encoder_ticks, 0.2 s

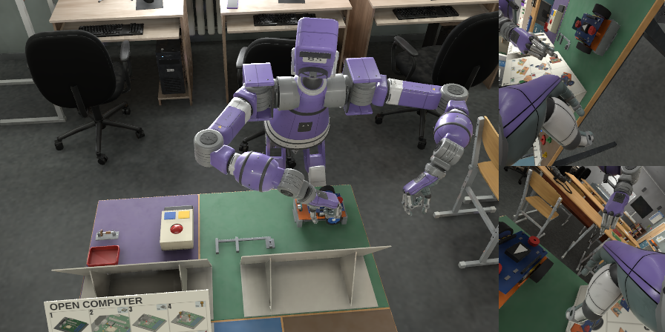R joints 114 40 -93 102 111 -46 -42, 479 3 136, 11 14 -98, -6 99 13, 41, tips 15 8 124, 15 85 125, 6 44 74, -10 40 66. L joints 109 79 -82 109 107 -58 -80, 490 299 152, 48 12 -87, 5 99 16, 17, tips 15 -24 124, 15 -69 125, 7 -43 74, -10 -40 66. Torso joints 433. Base. Camera 1454 -322 1363, -71 5 -70, 8 100 -1
3345,2499,991,3214,3307,1525,1565,41,15,8,124,15,85,125,6,44,74,-10,40,66,3290,2950,1110,3285,3270,1390,1136,17,15,-24,124,15,-69,125,7,-43,74,-10,-40,66,433,0,0,2048

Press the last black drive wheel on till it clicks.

3353,2551,977,3313,3153,1631,1596,41,15,8,124,15,85,125,6,44,74,-10,40,65,3290,2950,1110,3285,3270,1390,1137,17,15,-24,124,15,-69,125,7,-44,73,-10,-40,66,433,0,0,2048
